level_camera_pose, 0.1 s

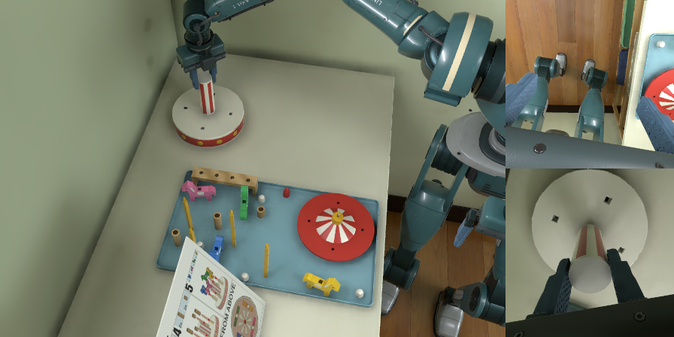R -132 935 943, 0 100 2, 87 -1 49, 39. L 420 810 392, 0 100 0, -91 0 40, 110. Base. Camera 1870, -1 82 58, 100 1 0
R467734486500600502587499549039 L605702348500600500409500540110 B500500500

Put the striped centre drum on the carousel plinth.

R467734485500600503600500501029
